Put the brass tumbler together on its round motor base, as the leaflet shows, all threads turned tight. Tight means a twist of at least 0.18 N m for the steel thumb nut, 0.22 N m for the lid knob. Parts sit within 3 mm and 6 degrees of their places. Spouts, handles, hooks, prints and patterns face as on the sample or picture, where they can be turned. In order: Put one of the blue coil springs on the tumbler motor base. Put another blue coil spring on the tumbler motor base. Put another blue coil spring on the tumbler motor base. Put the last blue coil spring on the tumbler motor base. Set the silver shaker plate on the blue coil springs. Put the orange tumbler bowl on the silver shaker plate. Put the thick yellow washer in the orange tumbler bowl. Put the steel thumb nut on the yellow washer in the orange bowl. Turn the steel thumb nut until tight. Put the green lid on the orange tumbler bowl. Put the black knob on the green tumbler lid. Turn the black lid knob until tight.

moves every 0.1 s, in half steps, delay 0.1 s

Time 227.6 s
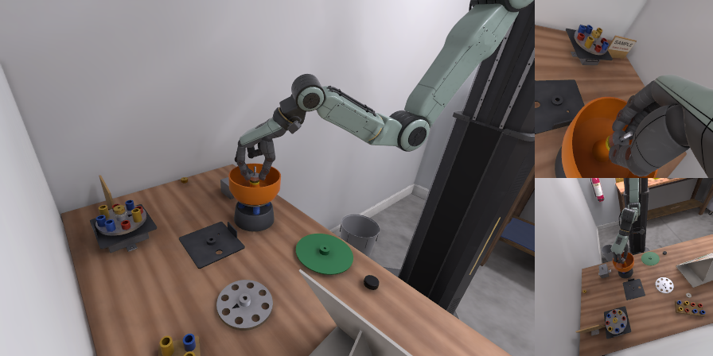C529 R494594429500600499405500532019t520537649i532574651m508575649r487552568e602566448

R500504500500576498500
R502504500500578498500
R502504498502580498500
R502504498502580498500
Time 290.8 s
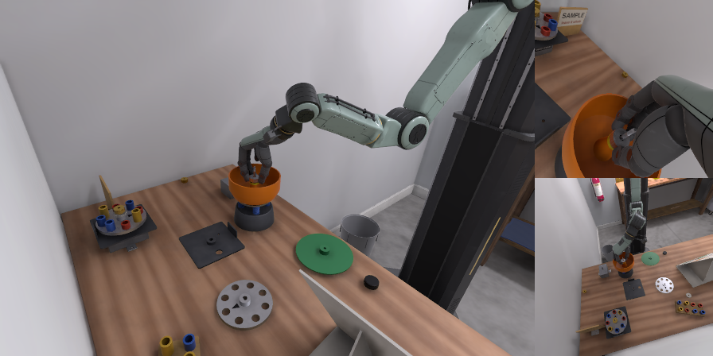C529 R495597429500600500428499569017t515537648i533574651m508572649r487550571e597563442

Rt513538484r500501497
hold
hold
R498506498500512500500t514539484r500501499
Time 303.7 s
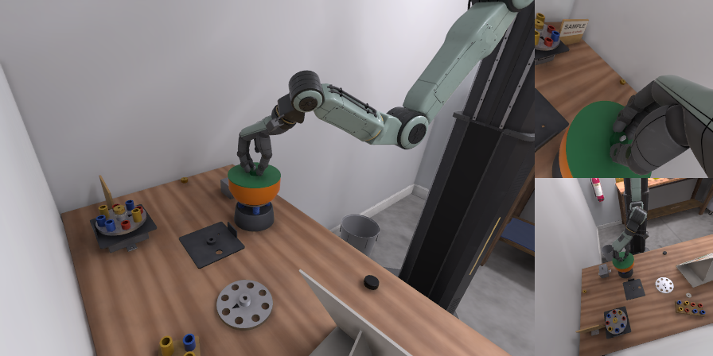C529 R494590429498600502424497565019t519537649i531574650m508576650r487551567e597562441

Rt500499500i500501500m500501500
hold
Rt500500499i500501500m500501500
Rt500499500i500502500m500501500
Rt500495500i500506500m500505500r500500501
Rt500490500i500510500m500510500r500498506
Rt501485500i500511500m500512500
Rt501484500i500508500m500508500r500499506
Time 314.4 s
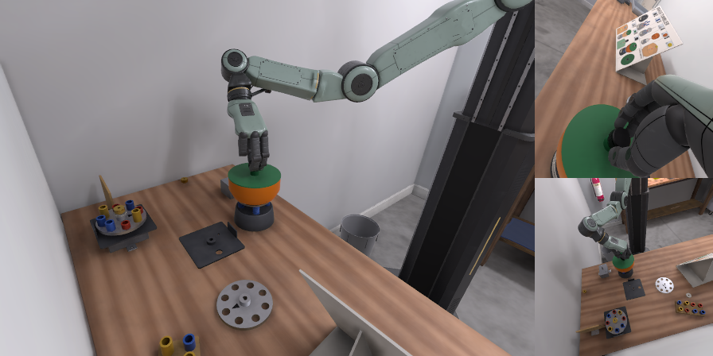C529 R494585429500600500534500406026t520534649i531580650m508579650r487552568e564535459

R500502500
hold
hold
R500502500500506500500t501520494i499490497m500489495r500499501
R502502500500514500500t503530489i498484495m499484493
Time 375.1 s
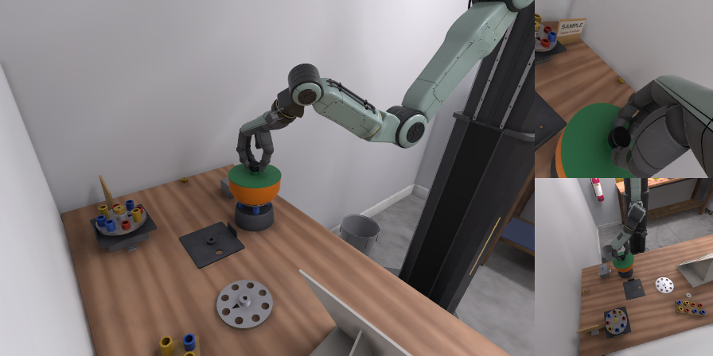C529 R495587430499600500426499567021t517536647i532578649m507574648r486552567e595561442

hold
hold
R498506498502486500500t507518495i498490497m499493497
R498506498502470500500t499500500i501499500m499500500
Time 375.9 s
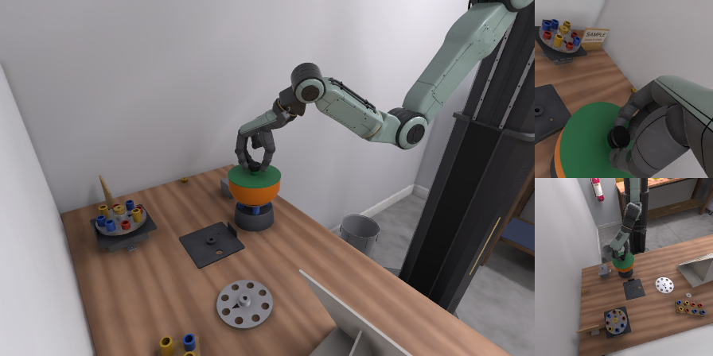C529 R495588430500600500412500547026t517533648i532581650m507575649r486552567e598563445

R500494498498466500500t500496499i499505499m500506500r500500501
R500496500500444500500t501494500i499507500m501509500r500498505
R500500502500436500500t502494501i499505501m501510501r500499506
R500500502498440500500t502497501i500501501m501505501r500499506
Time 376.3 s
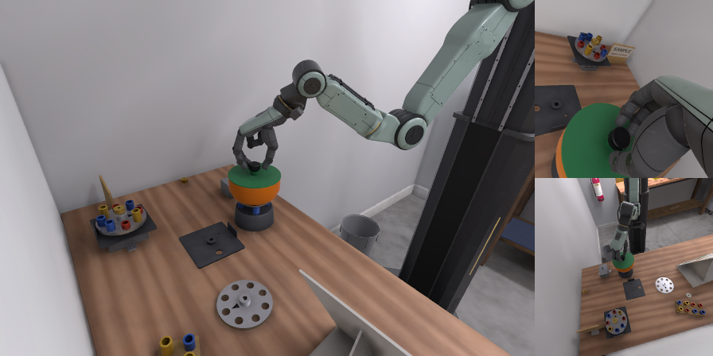C529 R495587429500600500401500517036t517529648i531586649m507582649r486551570e600565448

R500500502498464500500t502500501i500498501m500501501r500499506
R500500500500488500500r500499506
Rm500499500r500498505
hold
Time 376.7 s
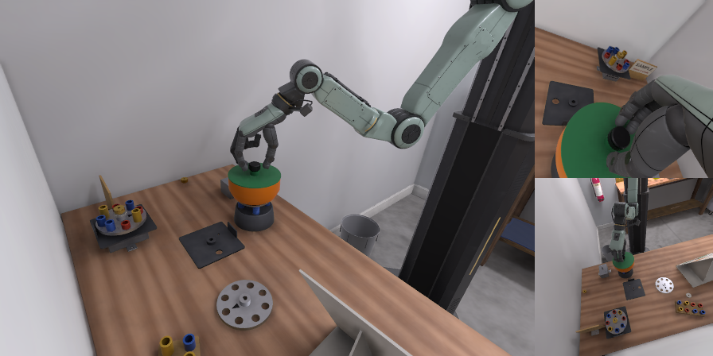C529 R495587429500600500400500494039t519527649i531585650m508585650r486549578e600566452

Rt500502500i500497500m500498500
Rt500505500i500493500m500495500
Rm500495500
R500500500500502500500t500505500i500498500m500495500
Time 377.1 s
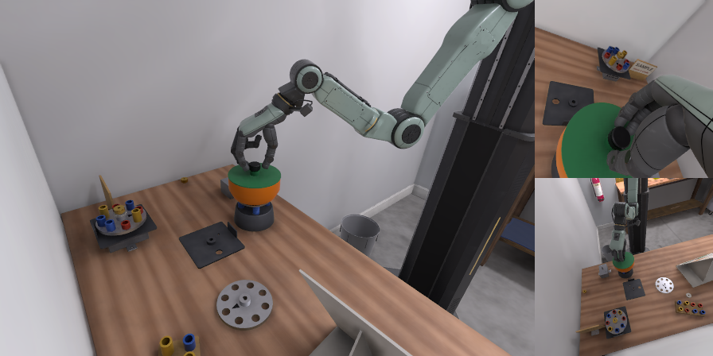C529 R494587430500600500400500494031t520531649i531581651m508581650r486548579e600566452

Rt500504500i499499499m500495500
R502502500500502500500t500504500m500495500
R500502500500504500500t500505499i499494499m500497499
R500502500500512500500t502518495i499487497m500491496r500500497
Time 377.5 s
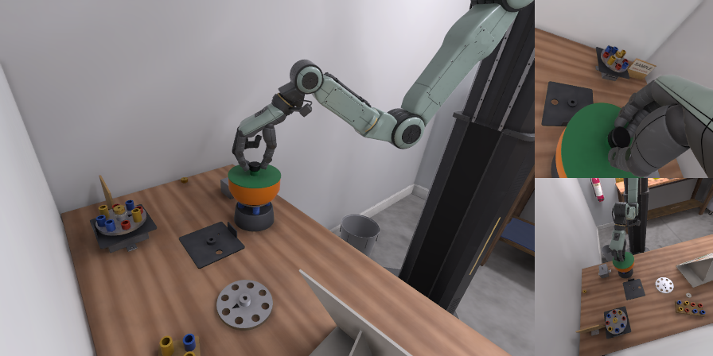C529 R494587430500600500400500496027t519534649i531581650m508578651r486548579e600566452

R502504498500524500500t503530489i498481495m500486493r500500496
R502506498500536500500t503526491i498484496m500488495
R502506498500542500500t505526491i497484495r500500497
R500504498500528500500t507529490i497483495m499487495r500500497
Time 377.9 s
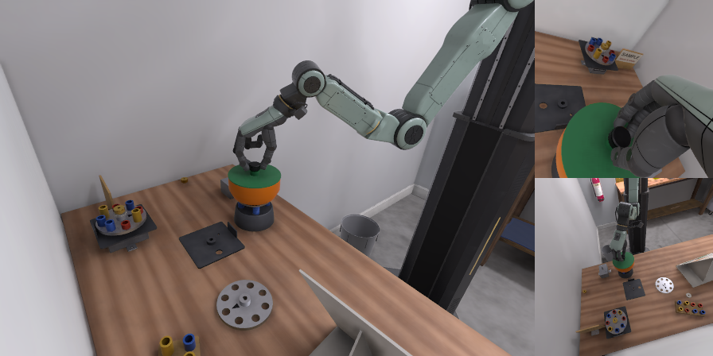C529 R495587429500600500401500517023t516536648i532579650m508577649r486548576e601566450

Rt510533487i497482494m499485493r500500497
Rt511535486i497481494m499484493r500501497
R500504498502502500500t512535486r500501497
Rr500501497
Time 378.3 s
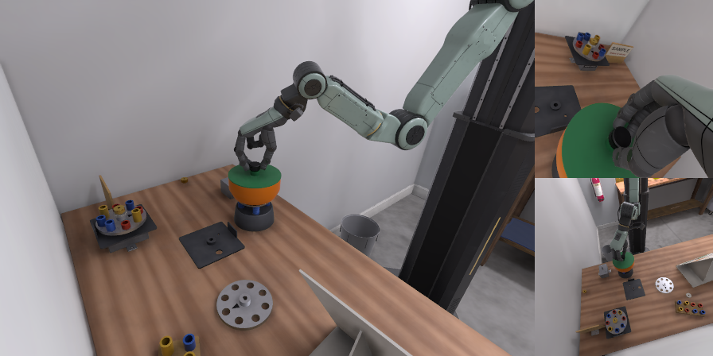C529 R495587429500600500403500525021t514537648i532578650m508577649r486549571e600565448

hold
R498504498500502498500t513534486r500501498
R498506498500516498500
R498508498500528500500
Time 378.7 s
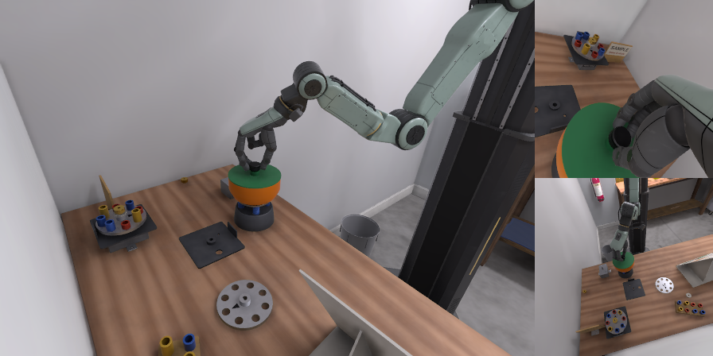C529 R495587429500600500404500527021t514537648i533578650m508577649r486550569e600565448

R499506496500520500500t514534486i495480493r500502499
hold
R498508498t516534486r500501499
hold
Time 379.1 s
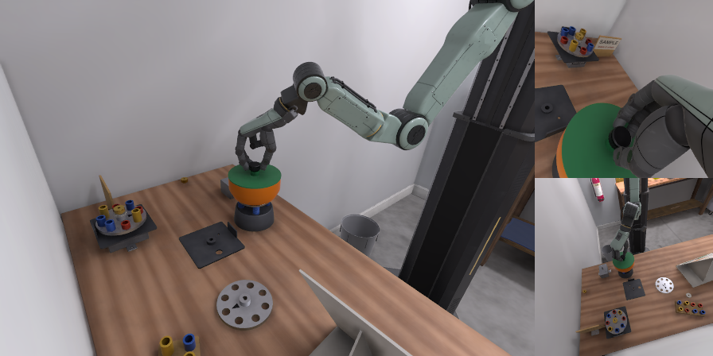C529 R495587429500600500407500537021t514537647i532578650m508576649r486552568e599565446

R498506498500506500500t517534486
R498508498500518500500
R498508498500528498500
R498506498500522498500t517535486
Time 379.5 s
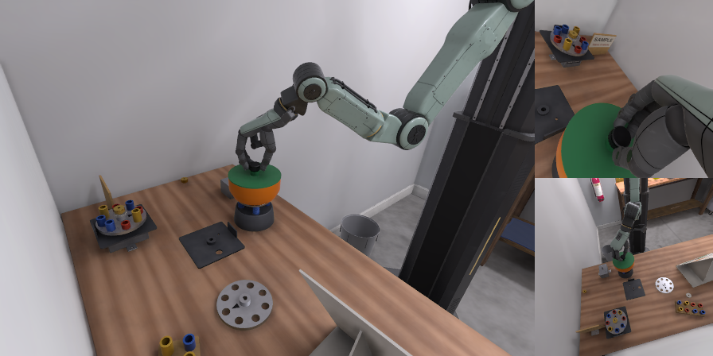C529 R495587429499600500411500545021t515536647i531579650m508576649r486552567e599564446

hold
hold
Rt514527491i497484495m499489496
Rt505509498i499495499m500496499
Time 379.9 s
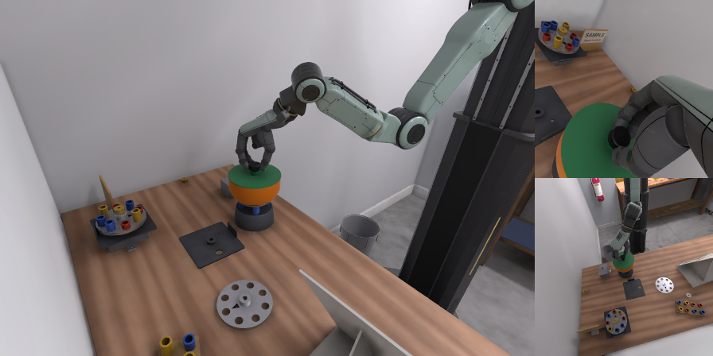C529 R495587429500600500414500550022t515536648i532579650m508576649r486552567e598563444

R497508496502500500500t500499500i500501500m500501500
hold
R500502498500500498500t501500500i500501500m500501500
R500496498500494498500t501500500i500501500m500501500
R500494498500466500500t502498500i500503500m500503500
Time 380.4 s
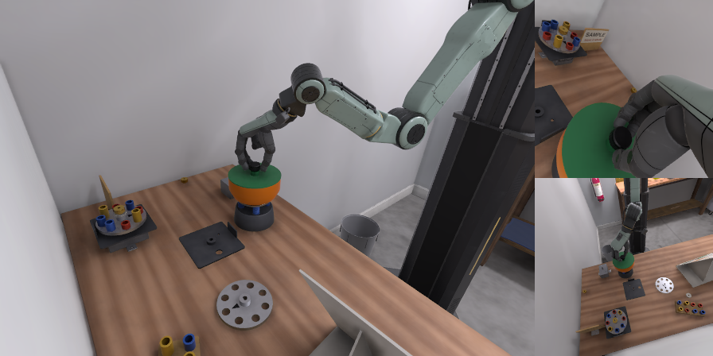C529 R495588429500600500413500550026t513534648i532580650m508578649r486552567e598563444

R500496500498440500500t503493500i499507500m500507500r500499503
R500498502498452502500t505492500i499506499m500509500r500497507
R500498502500480502500t504494501i499503500r500497508
Rt503498501m500502501r500498508
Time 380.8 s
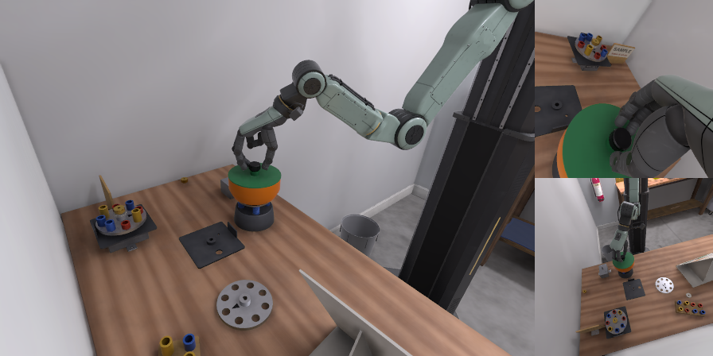C529 R494587429500600500402500519040t517527648i531586650m508586649r486550572e600565449

Ri500499500r500499506
Rm500498500
Rt500501500r500500502
Rm500499500
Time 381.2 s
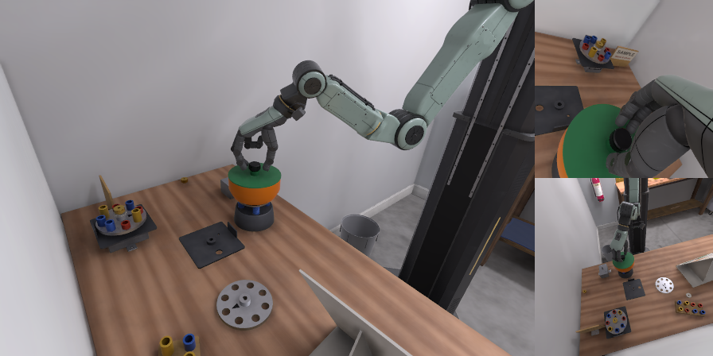C529 R494587429500600500402500519041t519526649i531586650m508587650r486548579e600565449

R500500502
hold
R502502500
hold
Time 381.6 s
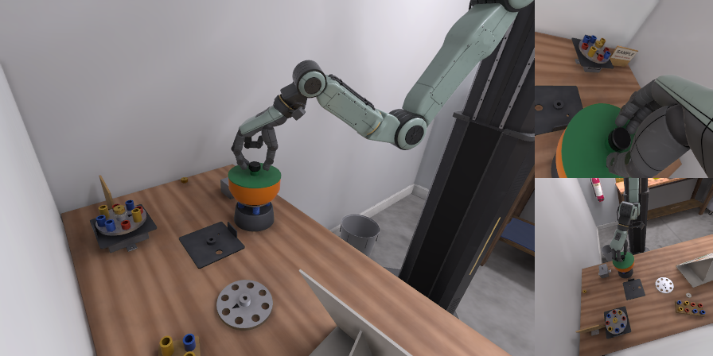C529 R494587429500600500402500519040t519526649i531585650m508586650r486548580e601566449

R500500500
Rt500503500i500498500m500498500
Rt500505500i500496500m500495500
Rt500505500i500496500
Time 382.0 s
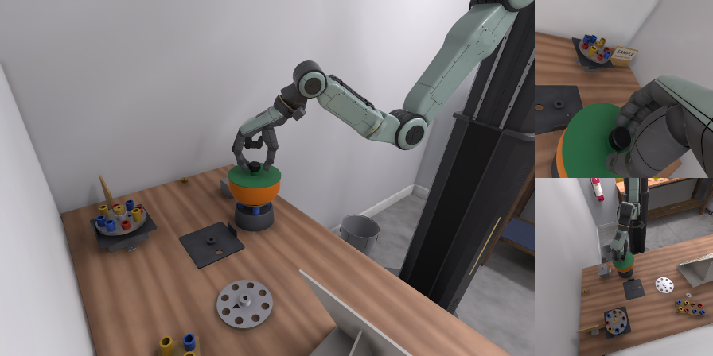C529 R495587429500600500402500519039t519527649i531585650m508585650r486548580e601566449

Rt500505500i500496500m500495500
R500500500500502500500t500505500i500496500m500495500
Rt500504500i500499500m500495500
R500500500500506500500t500502499m500499499
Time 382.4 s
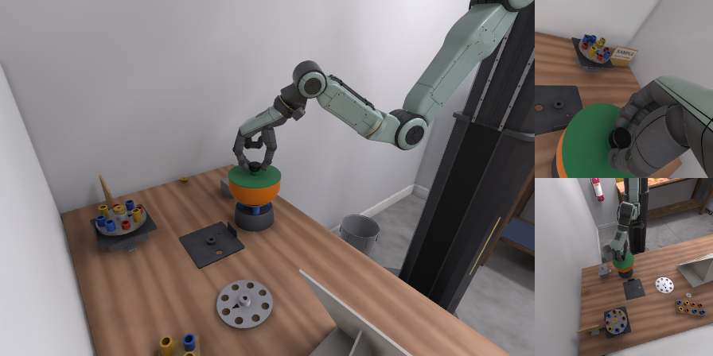C529 R494587429500600500402500519029t519532649i531581650m508580650r486548580e600565449

R502502500500516500500t502517495i499492498m500493497r500500498
R502504500500526500500t503528490i498486496m500488494r500500496
R500504498500536500500t503526491
R498504498500536500500t505528491i498486496m499487495r500500496
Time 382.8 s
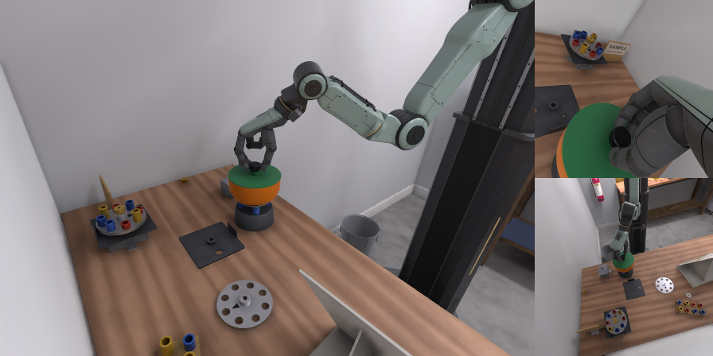C529 R495587429500600500405500531024t518535648i531580650m508578649r486548578e600565447

R498504498500522500500t508531489i497484495m499485494r500500497
Rt510535487i497483495m499483493r500500497
Rt511535486r500501497
Rt512535486r500501497
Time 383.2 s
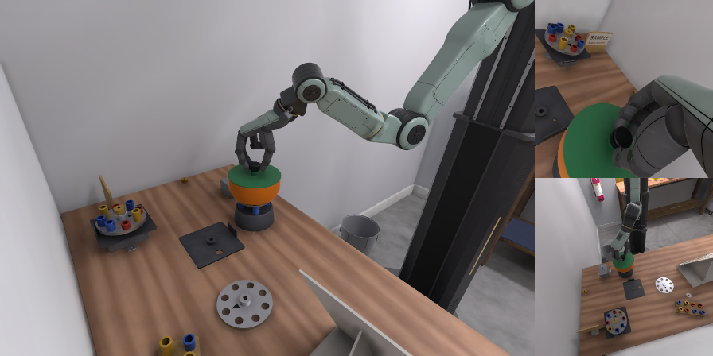C529 R495587429499600500411499546023t514536648i531578649m508578649r486548573e598564445

R498504500500504498500i497483494r500501497
R498504500500516498500
R500506500500524500500t512535486r500501497
hold
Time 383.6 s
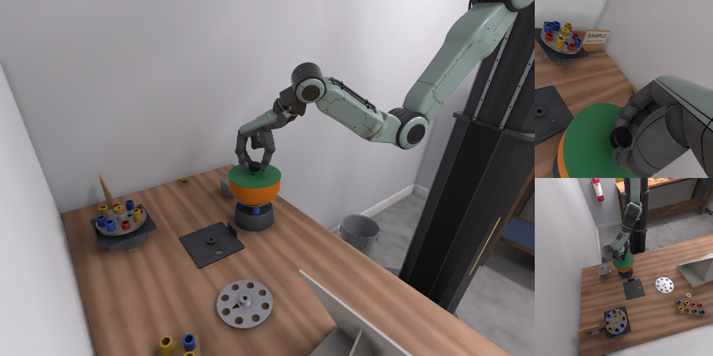C529 R495587429500600500414500551023t515536648i531578649m508578649r486550570e598563444

Rt513535486r500501498
R500504500502502498500
hold
hold
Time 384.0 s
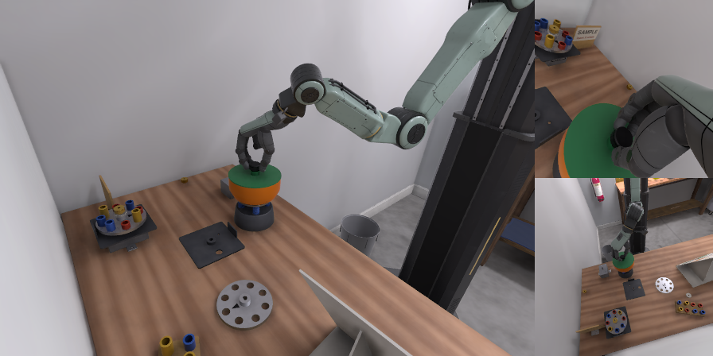C529 R495587429500600500417500556023t516536648i531578649m508578649r486551567e597562443

R500504500500512500500t513535486r500501500
R500506500500522500500
R500506500500516498500
R500504502500508498500
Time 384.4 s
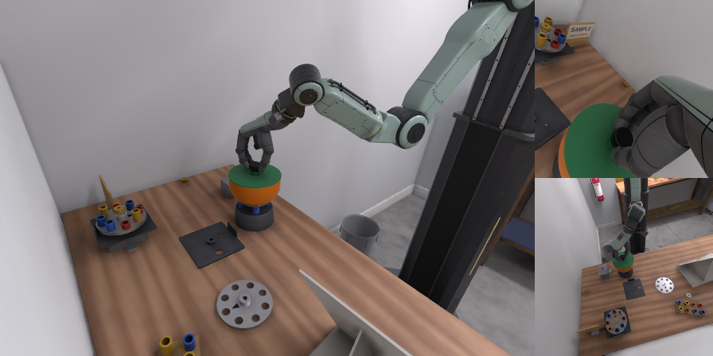C529 R494587429499600500422499563023t517536648i531577649m508579649r486551567e596562442

R500504502
Rt513536485m499482492
hold
R500504502500510500500
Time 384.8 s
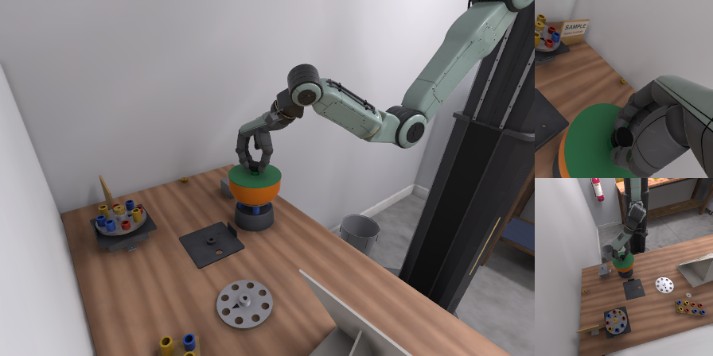C529 R494587429500600500424500565023t517536648i531577649m508579649r486552567e595561441

R500504502500520500500
R500504500500516498500
Rt514536485m500482493
R500504502
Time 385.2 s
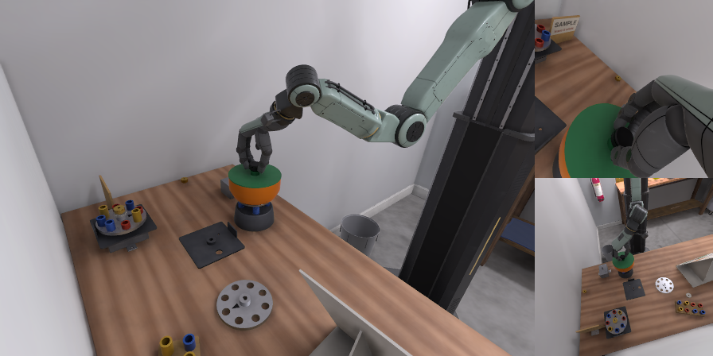C529 R494588429500600500429500571023t517536648i531577649m507579649r486552567e594560440

hold
R500504502500504500500
R500504502500512500500
R500504502500518498500
R500504502500514498500
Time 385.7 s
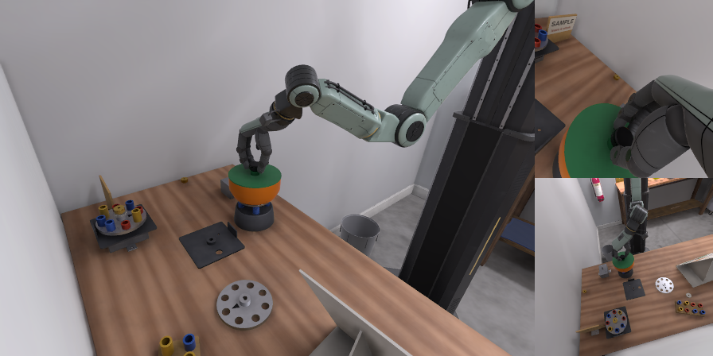C529 R494587429499600500432499573023t518536648i531577649m507579649r486552567e593560440

hold
hold
Rt511528490i497488496m500486494
Rt504510498i499496499m500495499
Rt500499500i500501500m499500500
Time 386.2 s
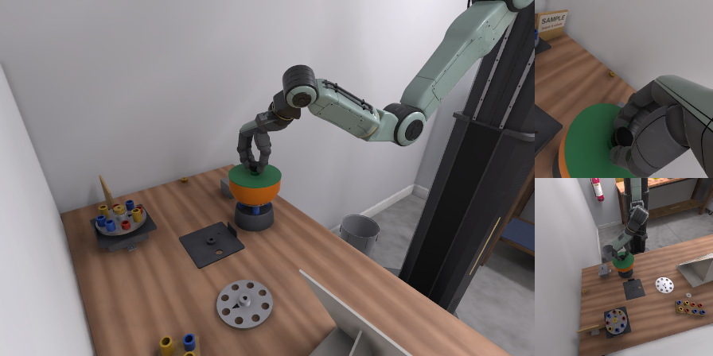C529 R494588429500600500435500576023t518536648i531577649m508579649r486552567e592559439

R500504502500500500500m500501500
R500500502t501500500i500501500
R502494502500494498500t501500500i500501500m500501500
R500494502500464498500t501498500i500503500m500503500
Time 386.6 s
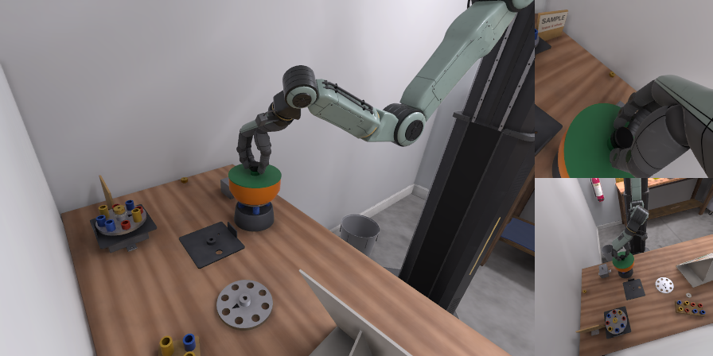C529 R494588429500600500435500576027t517533648i532579649m507580649r486552567e593559439

R500496502498438500500t501492500i499507500m500507500r500499503
R502498502498452502500t501492500r500499506
Rt501495500i499504501m501503500r500499506
R498500500500496500500t501499500i500500501m501499500r500499507
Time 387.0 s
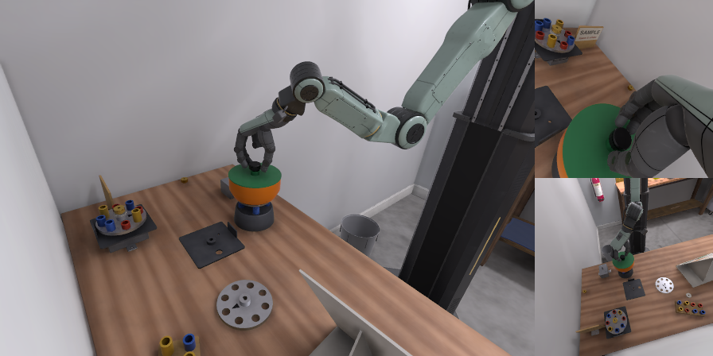C529 R495587429500600500415500552040t519527648i531585649m507586650r486551570e597563444

Rr500499506
R500500498t500501500i500499500m500499500r500498505
Rr500499503
hold
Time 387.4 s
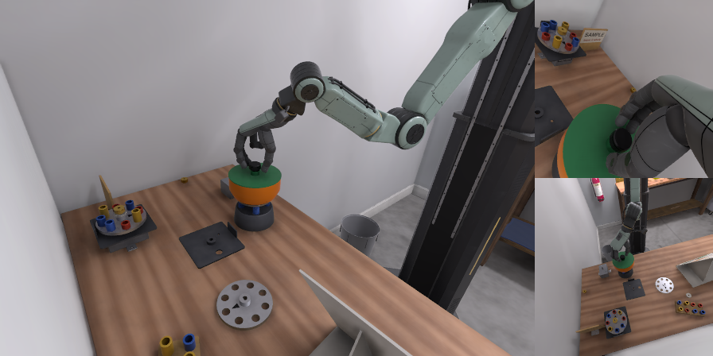C529 R494587429500600500414500551040t519526648i531586650m508585650r486549578e597563444

R500494500t500497500i500504500m500504500
R500484500t500493500i500507500m500507500
R500468500t500490500i500510500m500510500
R500444500t500492500i500508500m500508500
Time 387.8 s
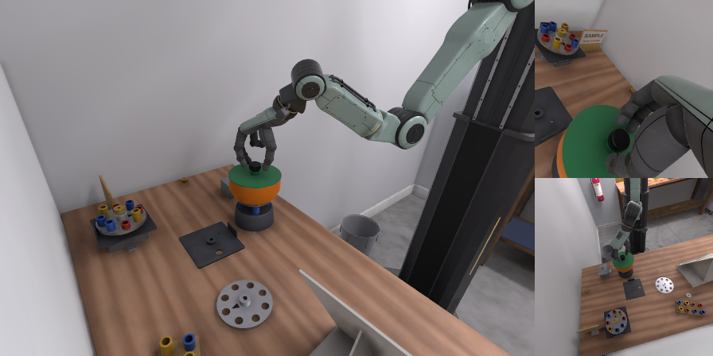C529 R495585429500600500414500551046t519524648i531589650m508589650r486549579e597563444

R500426500
R500418500
R498424500
R498444500
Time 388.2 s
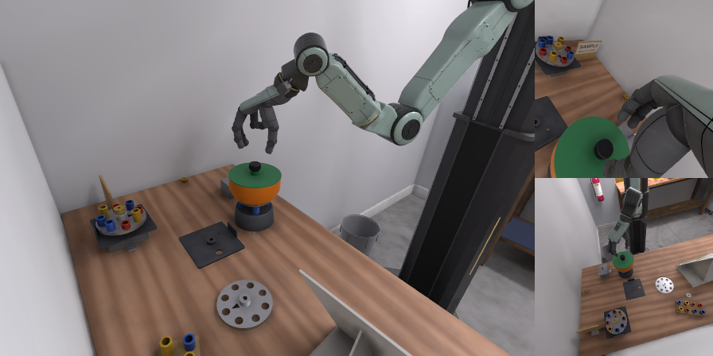C529 R495570429500600500414500551061t519516648i531596650m508597650r486549579e591559442

R500468500
hold
R502498500
hold
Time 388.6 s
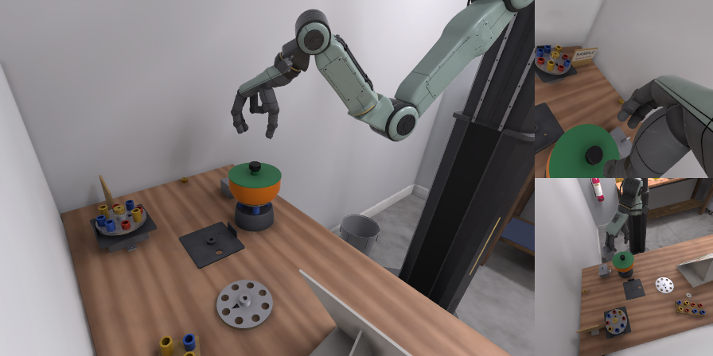C529 R495562429500600500414500551061t519516648i531597650m508597650r486549579e588556441

R500500500
hold
hold
R498500498
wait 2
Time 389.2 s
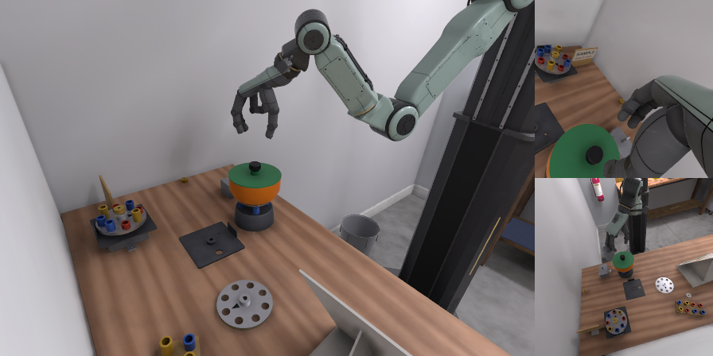C529 R494562429500600500414500551061t519516648i531597650m508597650r486549579e587556440

hold
hold
hold
hold
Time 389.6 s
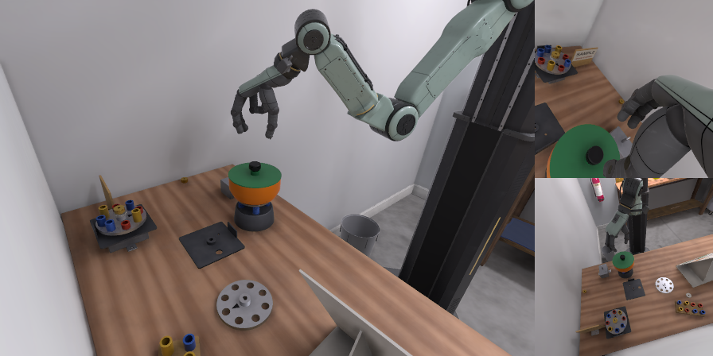C529 R494562429500600500414500551061t519516648i531597650m508597650r486549579e587556440

hold
hold
hold
hold
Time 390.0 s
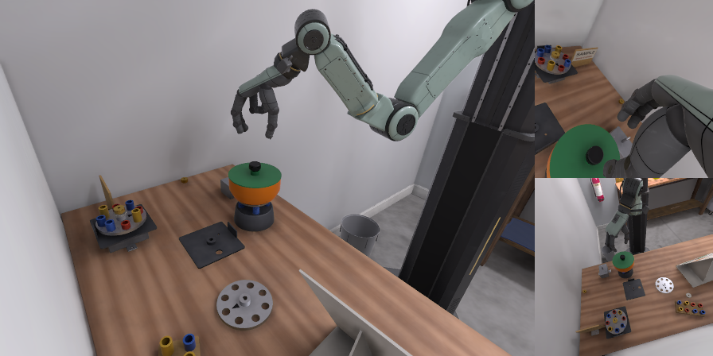C529 R494562429500600500414500551061t519516648i531597650m508597650r486549579e587556440

done
